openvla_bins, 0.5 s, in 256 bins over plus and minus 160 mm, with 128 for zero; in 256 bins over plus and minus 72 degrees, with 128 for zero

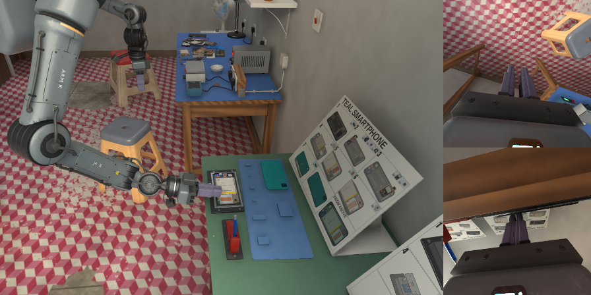R -14 137 998, 96 14 23, -10 -58 81, 2. L -342 -260 1360, -3 82 57, -31 -55 77, 15. Base. Camera 721, 3 -82 -58

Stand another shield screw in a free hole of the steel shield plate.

128 119 121 128 128 128 16 128 128 128 128 128 128 40 128 128 128
